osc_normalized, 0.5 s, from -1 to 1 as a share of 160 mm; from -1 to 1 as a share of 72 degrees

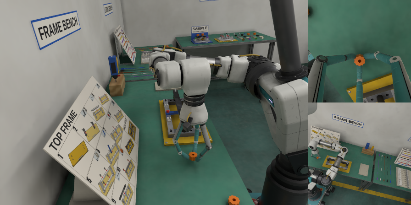R 397 107 24, 0 0 -100, 68 -73 0, 23, tips 0 -18 199, 16 9 199, -16 9 199. Base. Camera 447 650 510, 11 -88 -46, -99 -8 -7

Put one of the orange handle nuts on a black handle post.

[0.038, -0.089, 0.204, 0.003, 0.001, 0.273, 0.90, 0.000, 0.000, 0.000, 0.000, 0.000, 0.000, 0.000, 0.000, 0.000, 0.000, 0.000, 0.000]
